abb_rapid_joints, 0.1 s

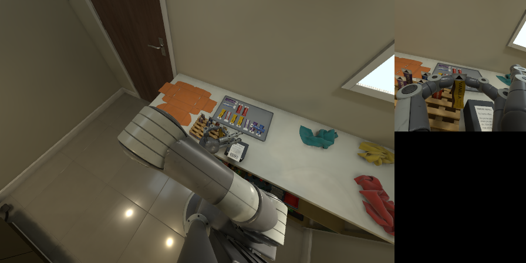R joints -89 48 -14 143 114 -90 115, 409 221 1014, 98 -18 -7, -16 -96 21, 23, tips 0 -26 158, 30 113 166, 0 20 160, -30 113 166. Torso joints 806. Base. Camera -1 185 1658, 45 21 -87, 41 -91 0
MoveAbsJ [-89.0,48.1,-13.9,143.1,113.8,-90.2,115.2], vmax, fine, tool0;
g_MoveTo 22.6;
Set_thumb [0.0,-26.0,158.1];
Set_index [30.3,113.0,166.3];
Set_middle [0.0,19.8,159.7];
Set_ring [-30.3,112.7,166.4];
Set_torso [806.2];
Set_base [0.0,0.0,0.0];

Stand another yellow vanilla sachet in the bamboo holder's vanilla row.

MoveAbsJ [-87.9,55.8,-16.1,138.0,114.0,-90.1,119.8], vmax, fine, tool0;
g_MoveTo 19.4;
Set_thumb [0.0,-25.5,157.8];
Set_index [30.3,113.0,166.4];
Set_middle [0.0,17.9,158.8];
Set_ring [-30.3,112.4,166.6];
Set_base [-0.1,0.0,0.0];
